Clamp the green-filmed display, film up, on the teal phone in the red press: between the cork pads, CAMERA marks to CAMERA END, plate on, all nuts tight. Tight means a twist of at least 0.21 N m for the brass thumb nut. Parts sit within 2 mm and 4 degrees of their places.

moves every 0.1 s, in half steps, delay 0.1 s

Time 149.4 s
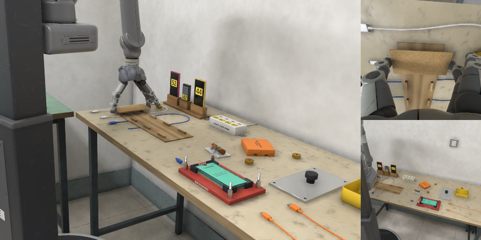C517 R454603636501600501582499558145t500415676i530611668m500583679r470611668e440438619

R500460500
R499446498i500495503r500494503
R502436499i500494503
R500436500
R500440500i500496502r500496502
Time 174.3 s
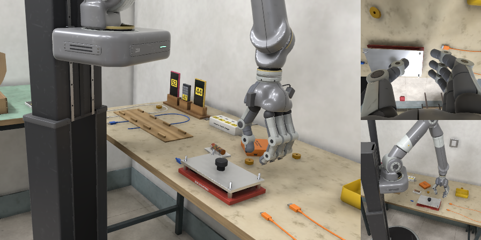C517 R559582469503600497558496419049t500459676i530531678m500531678r470532678e524421490

Rt500508498i500495499m500495499r500494499 B527500500
Rt500505500i500499500m500499500r500499500 B512500500
Rt500509498i500497499m500497499r500496499
Rt500501501i500502501m500502501r500502501
Rt500501500r500502500
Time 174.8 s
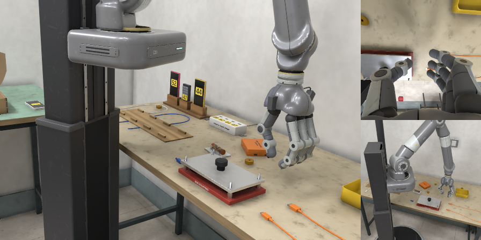C517 R567582464503600498558496419037t500468675i530528677m500528677r470528678e535421485

hold
Ri500501500m500501500r500501500
hold
hold
hold
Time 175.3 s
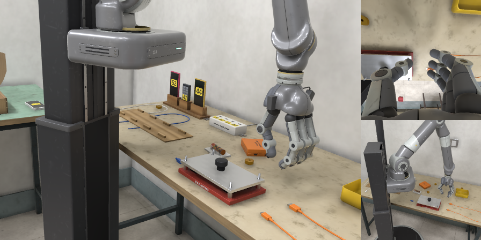C517 R567582464503600497558496419039t500468676i530530678m500530678r470530678e535421485

R517500502500482500500
R536500505500464500500
R556500508500446500500
R570500512501430502500
R578500514501420502500
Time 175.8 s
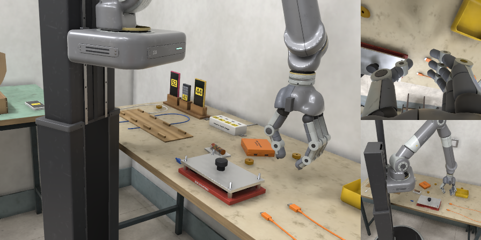C517 R577582466503600499581497442039t500468676i530530678m500530678r470530678e536423484

R584500512500416500500
R586500512500414500500
R589500513500414500500
R589500513500412500500
R586500512500414500500
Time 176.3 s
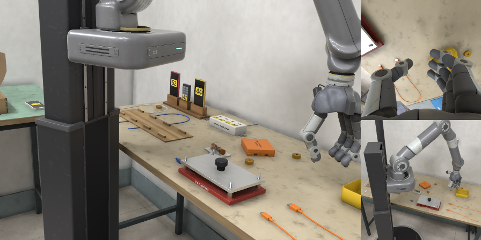C517 R601582469502600501598498520039t500468676i530530678m500530678r470530678e542431478

R587500514500414500500
R587500514500412500500
R587502514500412500500
R589504513499412498500
R587510514499414498500
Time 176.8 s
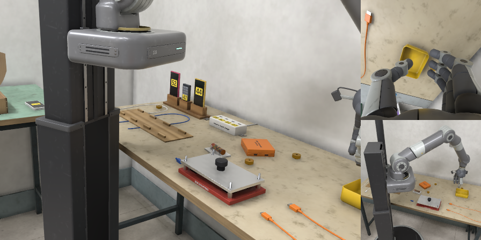C517 R625583473499600501549499587039t500468676i530530678m500530678r470530678e550446471

R585518514499416498500
R578534512499422498500
R565544509499434498500
R541546507499458498500
R519542503499480496500
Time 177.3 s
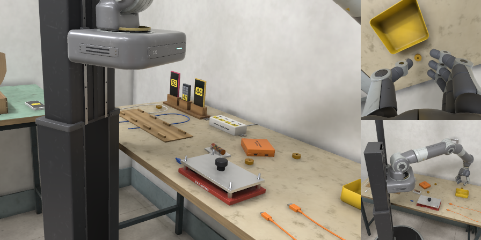C517 R645591476498600501481499598039t500468676i530530678m500530678r470530678e559471473

R507524502
R502506501
hold
hold
R505514495
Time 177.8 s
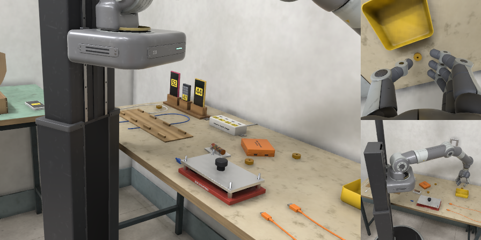C517 R647595476500600500476500597039t500468676i530530678m500530678r470530678e561478474

R508530490
R506540490
R504538493
R503530497
R502520499
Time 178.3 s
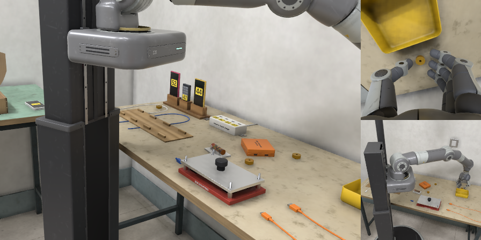C517 R648604474500600500476500597039t500468676i530530678m500530678r470530678e561487474

R500514500
R499512498
hold
hold
hold
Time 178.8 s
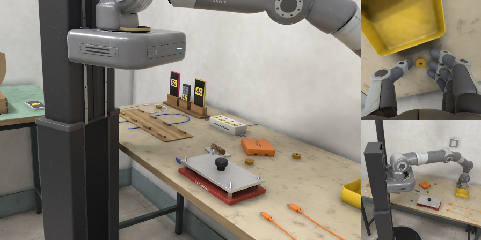C517 R648607474500600500476500597039t500468676i530530678m500530678r470530678e562490475

Rt500504500i500496500m500496500r500496500
Rt500511500i500488500m500488500r500488500
Rt500511500i500488500m500488500r500488500
Rt500511500i500489500m500489500r500489500
Rt500500499i500501499m500500499r500501499
Rt500502498i500502499m500498498r500502499
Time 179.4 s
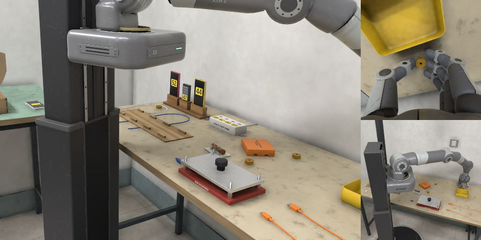C517 R648607474500600500476500597023t500476676i530518678m500522679r470518678e562490475

Rt500505497i500502499m500496497r500502499
hold
R500498500t500506499i500498500m500494499r500498500
R500492500t500505499
R500484500
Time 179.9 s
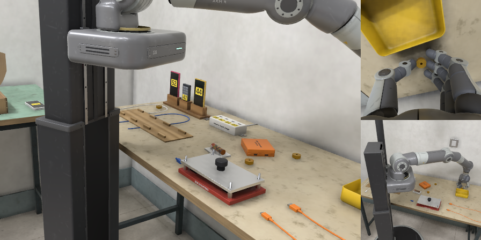C517 R648607474500600500476500597024t500477675i530519677m500524678r470519677e562490475

R500476500t500505499i500498500m500492498r500498500
R500466500
R498450501
R494434500500498500500t500506499i500499500m500491498r500499500
R468432498501490502500
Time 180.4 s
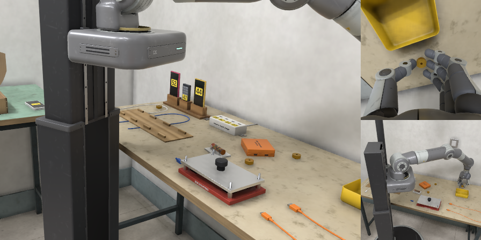C517 R648597474500600500476500597023t500477675i530517677m500524679r470517677e561483474

R443436497501484502500
R422450494500478500500t500506498i500498500m500490497r500498500
R407466494500472500500
R399480494501470502500
R397486495501470502500
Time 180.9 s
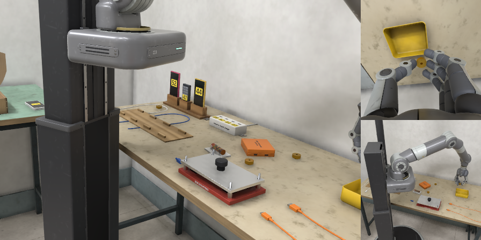C517 R629584473501600500457501590023t500478676i530515677m500524679r470516677e553455466

R395494495501470502500
R393498496501470502500
R393500494501468504500
R395500493501468504500
R395500495501470502500
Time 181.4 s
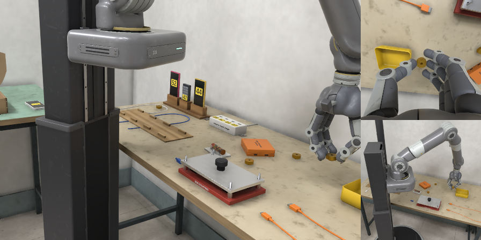C517 R600582472500600500432500573023t500478676i530515677m500524679r470515677e540437459

R395502495500470500500t500506498m500489497
R393506494501470502500
R395510493501470502500
R401516494501470502500
R410524495499474502500
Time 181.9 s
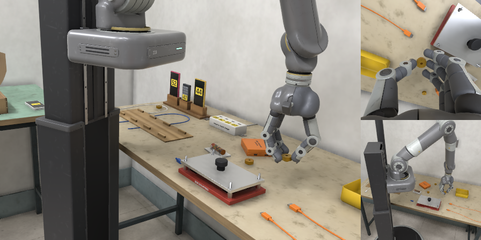C517 R571584471501600500413500550023t500478676i530515677m500524679r470515677e530426457

R433532497499482502500
R460534498500488500500
R481526499
hold
hold
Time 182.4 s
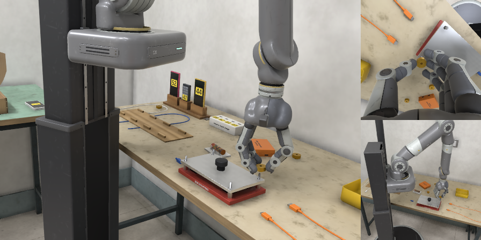C517 R557591470500600500408500538023t500478676i530515677m500524679r470515677e532427461

R500504500
R499510498
R500510500
R500506500
R500504500
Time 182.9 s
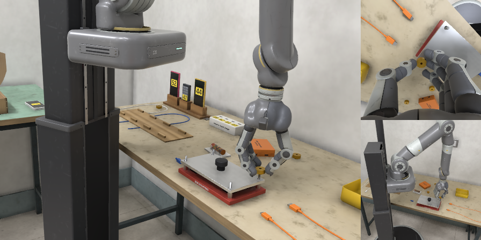C517 R557593470500600500408500539023t500478676i530515677m500524679r470515677e534428462

R500504500
hold
hold
hold
R500504500t500508498i500499500m500488496r500499500
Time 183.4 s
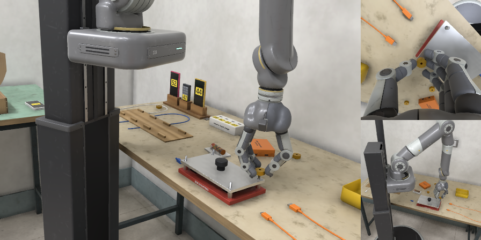C517 R557594470500600500408500539023t500478676i530515677m500524679r470515677e535429463

R500510500m500487496
R500512500
R500510500500506500500i500499499r500499499
R500506500500544500500
R499502498500586500500
